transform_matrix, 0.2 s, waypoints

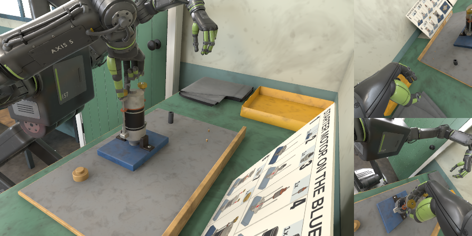R 412 -217 206, 0 1 -100, -29 96 0, 20, tips 15 30 124, 24 64 125, 6 66 126, -10 40 66, -21 39 59. L 529 211 239, 0 0 -100, -76 65 0, 33, tips 15 -23 125, 24 -70 125, 6 -71 125, -10 -40 66, -22 -39 59. Base. Camera 678 -728 427, -21 87 -46, 96 26 5
right matrix: -0.956 -0.294 0.005 0.412 -0.294 0.956 0.006 -0.217 -0.006 0.004 -1.000 0.206; gripper: 0.020; thumb: 0.015 0.030 0.124; index: 0.024 0.064 0.125; middle: 0.006 0.066 0.126; ring: -0.010 0.040 0.066; little: -0.021 0.039 0.059
left matrix: -0.651 -0.759 -0.001 0.529 -0.759 0.651 0.004 0.211 -0.002 0.003 -1.000 0.239; gripper: 0.033; thumb: 0.015 -0.023 0.125; index: 0.024 -0.070 0.125; middle: 0.006 -0.071 0.125; ring: -0.010 -0.040 0.066; little: -0.022 -0.039 0.059
base: 0.000 0.000 0.000

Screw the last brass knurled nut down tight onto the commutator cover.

right matrix: -0.996 -0.089 0.005 0.412 -0.089 0.996 0.005 -0.217 -0.005 0.004 -1.000 0.206; gripper: 0.005; thumb: 0.015 0.033 0.123; index: 0.023 0.062 0.124; middle: 0.006 0.063 0.125; ring: -0.010 0.040 0.065
left matrix: -0.651 -0.759 -0.001 0.529 -0.759 0.651 0.005 0.210 -0.003 0.004 -1.000 0.239; gripper: 0.032; middle: 0.006 -0.071 0.126; ring: -0.010 -0.041 0.065; little: -0.021 -0.039 0.059
